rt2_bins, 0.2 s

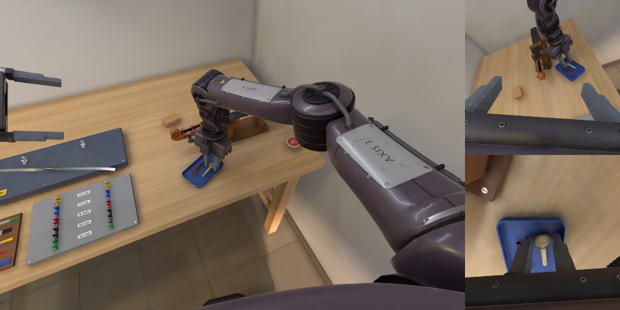R 574 -37 18, -13 13 -98, -71 -70 0, 26. L 563 272 321, 23 -85 -47, -90 -1 -43, 110. Camera 130 -13 633, 60 -13 -79, -20 -98 0

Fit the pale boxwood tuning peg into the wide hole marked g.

0 128 128 127 128 128 128 255 128 128 128 128 128 128 0
